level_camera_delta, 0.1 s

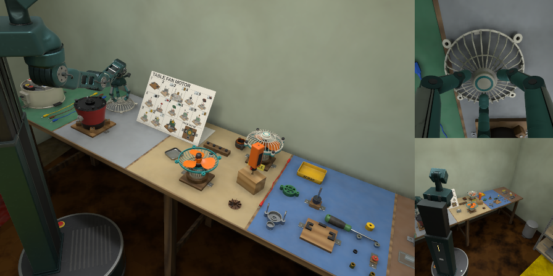R -473 887 1690, 0 100 2, 45 1 -89, 51, tips 0 -33 152, 29 17 153, -29 17 153. Base. Camera 1747, 4 56 83, 100 -7 0

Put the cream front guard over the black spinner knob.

R500503500498500500478t500512500i489494500m510494500 B500500500
